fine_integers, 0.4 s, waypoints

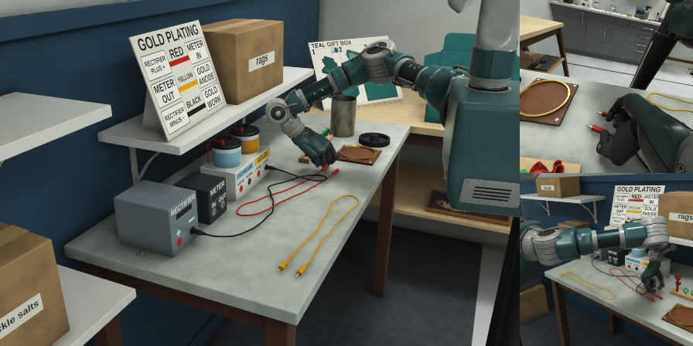R 417 -406 27, -15 -41 -90, -93 37 -1, 8, tips 17 30 106, 18 63 108, 7 43 74, -10 40 66, -21 39 60. Base. Camera 202 1002 614, 26 -88 -40, -96 -28 -1
41730,-40640,2738,15406,-22728,3680,794,1736,3043,10622,1783,6335,10811,661,4339,7371,-976,3985,6579,-2120,3891,5973,0,0,0

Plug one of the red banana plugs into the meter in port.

40994,-41941,-386,15074,-23001,3569,809,1721,3017,10631,1779,6361,10832,659,4360,7357,-981,3976,6578,-2096,3889,5972,0,-3,-1
